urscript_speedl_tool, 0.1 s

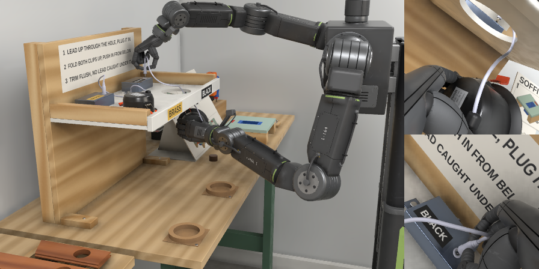R -185 246 1573, -3 100 -1, -100 -3 6, 1, tips 15 28 90, 16 47 92, 5 37 56, -8 35 49, -18 34 45. L -29 412 1532, -10 13 99, 98 17 8, 77, tips 13 3 104, 18 -89 103, 3 -84 106, -11 -81 103, -23 -83 88. Base. Camera 588, 0 28 96, 100 1 0

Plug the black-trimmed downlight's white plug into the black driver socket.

speedl(in_tool([-0.001, 0.004, 0.013, 0.00, 0.00, 0.00]), a=5) # right
rq_move(255) # right
set_thumb([0.000, 0.000, 0.000]) # right
set_index([0.000, 0.000, 0.000]) # right
set_middle([0.000, 0.000, 0.000]) # right
set_ring([0.000, 0.000, 0.000]) # right
set_little([0.000, 0.000, 0.000]) # right
speedl(in_tool([0.000, 0.000, 0.000, 0.00, 0.00, 0.00]), a=5) # left
rq_move(61) # left
set_thumb([0.000, 0.000, 0.000]) # left
set_index([0.000, 0.000, 0.000]) # left
set_middle([0.000, 0.000, 0.000]) # left
set_ring([0.000, 0.000, 0.000]) # left
set_little([0.000, 0.000, 0.000]) # left
set_base([0.000, 0.000, 0.00])
